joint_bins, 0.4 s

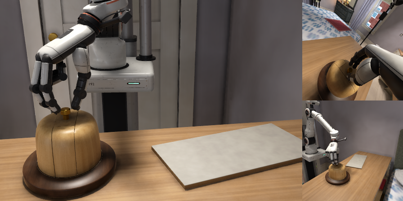R joints -8 13 115 -71 49 96, 646 -43 174, 14 -1 -99, 53 -84 9, 29, tips 21 41 176, 33 93 178, 9 92 177, -14 59 83, -31 58 75. Torso joints 514. Camera 1398 149 449, -94 2 -34, 2 100 -1

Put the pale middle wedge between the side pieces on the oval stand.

127 108 129 141 142 101 112 128 121 128 128 136 128 128 136 128 128 128 134 129 127 135 128
